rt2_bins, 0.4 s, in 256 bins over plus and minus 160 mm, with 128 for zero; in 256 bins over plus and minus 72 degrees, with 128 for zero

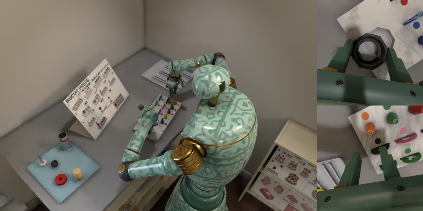R 390 -297 106, 1 0 -100, 16 99 0, 32. L 410 7 73, 27 -28 -92, -70 -72 1, 56. Base. Camera -69 769 1215, 32 -61 -73, -87 -49 2

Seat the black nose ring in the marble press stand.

0 128 128 128 128 128 128 180 129 108 121 136 136 128 138 128 128 128
